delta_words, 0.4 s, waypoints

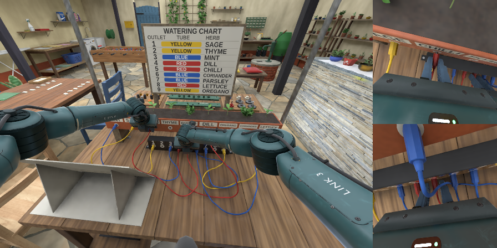R 7 535 532, 4 88 48, 100 0 -9, 25. L -179 442 577, 4 87 49, 100 0 -8, 13. Base. Head 0 35. Camera 579, 0 58 82, 100 0 0

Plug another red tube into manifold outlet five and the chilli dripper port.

R down 1 away 1 tipaway 0 L right 2 away 24 tipaway 1 close 13 B500500500
